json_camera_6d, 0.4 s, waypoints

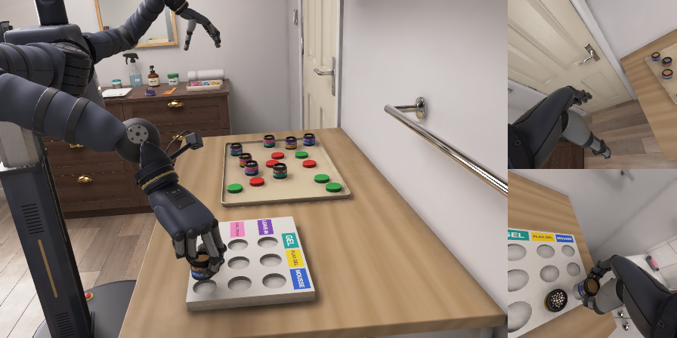R -87 152 674, 6 92 38, 75 21 -63, 32, tips 16 24 124, 24 72 125, 6 71 125, -10 43 56, -22 42 51. L -188 -449 1491, 6 92 38, -95 17 -28, 96, tips 15 12 123, 21 -106 124, 4 -106 125, -13 -107 122, -28 -104 102. Base. Camera 467, -6 -92 -38
{"right": {"position": [-0.087, 0.152, 0.674], "rotation": [0.663, -0.322, 0.676, 0.747, 0.213, -0.630], "gripper": 0.032, "thumb": [0.016, 0.024, 0.124], "index": [0.024, 0.072, 0.125], "middle": [0.006, 0.071, 0.125], "ring": [-0.010, 0.043, 0.056], "little": [-0.022, 0.042, 0.051]}, "left": {"position": [-0.188, -0.449, 1.491], "rotation": [0.321, 0.347, -0.881, -0.945, 0.174, -0.276], "gripper": 0.096, "thumb": [0.015, 0.012, 0.123], "index": [0.021, -0.106, 0.124], "middle": [0.004, -0.106, 0.125], "ring": [-0.013, -0.107, 0.122], "little": [-0.028, -0.104, 0.102]}, "base": [0.000, 0.000, 0.000]}

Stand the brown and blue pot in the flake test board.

{"right": {"position": [-0.086, 0.171, 0.683], "rotation": [0.662, -0.322, 0.677, 0.747, 0.214, -0.630], "gripper": 0.017, "thumb": [0.018, 0.045, 0.118], "index": [0.023, 0.061, 0.123], "middle": [0.006, 0.063, 0.122], "ring": [-0.011, 0.043, 0.056], "little": [-0.021, 0.041, 0.051]}, "left": {"position": [-0.188, -0.449, 1.491], "rotation": [0.321, 0.347, -0.881, -0.945, 0.174, -0.276], "gripper": 0.096, "thumb": [0.015, 0.012, 0.123], "index": [0.021, -0.106, 0.124], "middle": [0.004, -0.106, 0.125], "ring": [-0.013, -0.107, 0.122], "little": [-0.028, -0.104, 0.102]}, "base": [0.000, 0.000, 0.000]}
